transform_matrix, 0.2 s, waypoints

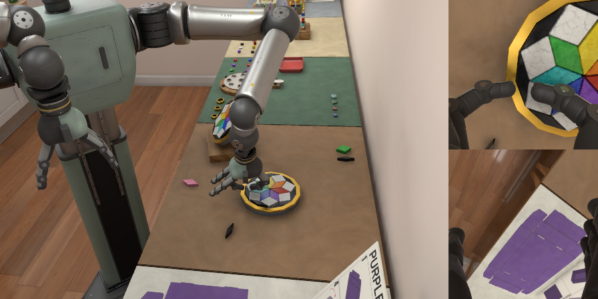R 398 -104 328, 0 0 -100, 0 100 0, 126, tips 0 -75 145, 23 74 147, 0 74 147, -23 74 147. L 369 327 41, -21 12 -97, 55 83 -2, 14, tips 0 17 129, 23 -99 132, 0 -15 131, -23 -101 131. Base. Camera 1191 -153 851, -73 37 -57, 50 86 -8
right matrix: -1.000 0.001 -0.003 0.398 0.001 1.000 -0.001 -0.104 0.003 -0.001 -1.000 0.328; gripper: 0.126; thumb: 0.000 -0.075 0.145; index: 0.023 0.074 0.147; middle: 0.000 0.074 0.147; ring: -0.023 0.074 0.147
left matrix: -0.804 0.555 -0.214 0.369 0.541 0.832 0.124 0.327 0.247 -0.016 -0.969 0.041; gripper: 0.014; thumb: 0.000 0.017 0.129; index: 0.023 -0.099 0.132; middle: 0.000 -0.015 0.131; ring: -0.023 -0.101 0.131
base: 0.000 0.000 0.000

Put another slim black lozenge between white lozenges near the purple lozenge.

right matrix: -1.000 0.001 -0.001 0.398 0.001 1.000 -0.001 -0.104 0.001 -0.001 -1.000 0.328
left matrix: -0.849 0.488 -0.202 0.371 0.478 0.873 0.097 0.355 0.224 -0.014 -0.975 0.047; gripper: 0.027; thumb: 0.000 0.024 0.129; index: 0.023 -0.103 0.129; middle: 0.000 -0.022 0.131; ring: -0.023 -0.102 0.129
